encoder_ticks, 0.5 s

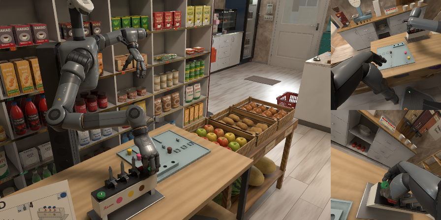R joints -23 44 23 108 16 -80 66, 353 -653 994, 0 0 -100, 28 -96 0, 19, tips 16 30 123, 25 65 124, 6 65 124, -13 41 61. L joints 79 64 -59 127 -81 65 -136, 320 -34 1219, -36 -12 -92, -69 69 19, 96, tips 17 13 122, 29 -106 123, 6 -107 125, -18 -107 121. Torso joints 780. Base. Camera 262 -1512 1616, 16 90 -40, 99 -17 0
1781,2553,2308,3277,2236,1135,2795,19,16,30,123,25,65,124,6,65,124,-13,41,61,2950,2780,1381,3495,1127,2782,505,96,17,13,122,29,-106,123,6,-107,125,-18,-107,121,780,0,0,2048

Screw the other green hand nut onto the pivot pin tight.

2001,2516,2246,3123,2086,801,3160,6,16,33,122,25,65,124,6,64,123,-13,41,59,2950,2783,1382,3500,1127,2781,507,96,17,13,122,29,-106,123,6,-107,125,-18,-107,121,781,0,0,2048
